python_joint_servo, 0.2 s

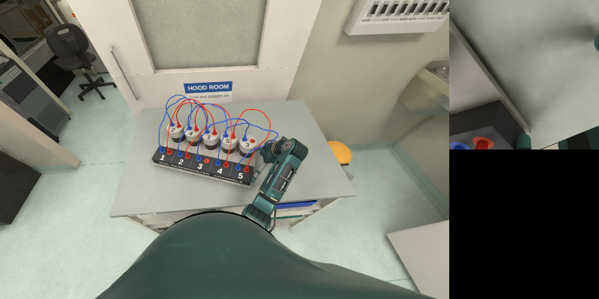R joints 43 24 96 36 -94 138, 458 -250 894, 3 8 -100, -98 -19 -4, 148, tips 0 -92 148, 70 40 153, -82 47 147. Torso joints 685. Base. Head -8 54. Camera 101 -11 1570, 58 -8 -81, -14 -99 0
arm.servo_j([0.751, 0.415, 1.674, 0.623, -1.633, 2.409])
arm.gripper.move(0.148)
arm.move_thumb(0.000, -0.092, 0.148)
arm.move_index(0.070, 0.040, 0.153)
arm.move_middle(-0.082, 0.047, 0.147)
torso.move(0.685)
base.move(0.000, 0.000, 0.000)
head.move(-0.144, 0.950)

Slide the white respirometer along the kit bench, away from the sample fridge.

arm.servo_j([0.735, 0.400, 1.672, 0.613, -1.607, 2.412])
arm.move_thumb(0.000, -0.089, 0.150)
arm.move_middle(-0.077, 0.045, 0.149)
